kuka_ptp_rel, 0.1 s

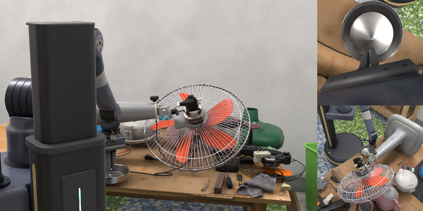R joints 53 74 67 0 38 -49, 377 -420 46, 0 0 -100, 7 100 0, 7. Torso joints 470. Camera -1120 416 683, 79 -57 -22, -58 -82 1

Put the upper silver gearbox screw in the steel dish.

PTP_REL {A1 0.03, A2 0.34, A3 -0.09, A4 0.00, A5 -0.25, A6 -0.04}
GRIP(0.4)
